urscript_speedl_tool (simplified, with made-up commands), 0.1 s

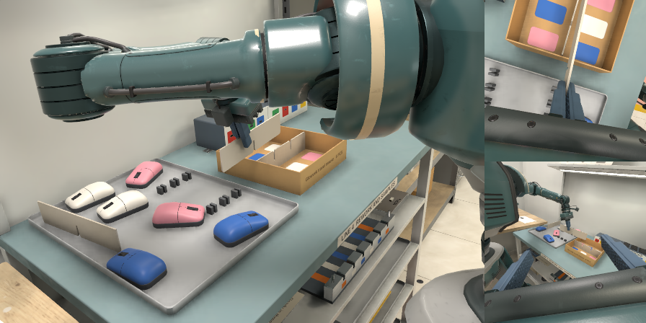R 568 132 747, -100 7 2, 0 -38 93, 110. L -19 321 814, 20 93 31, 83 1 -56, 2. Base. Camera 455, -3 41 91, 100 7 0

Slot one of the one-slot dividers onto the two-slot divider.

right: speedl(in_tool([0.000, 0.000, 0.000, 0.00, 0.00, 0.00]), a=5)
right: rq_move(0)
left: speedl(in_tool([0.071, 0.030, 0.025, 0.25, 0.03, -0.66]), a=5)
left: rq_move(248)
set_base([0.000, 0.000, 0.00])
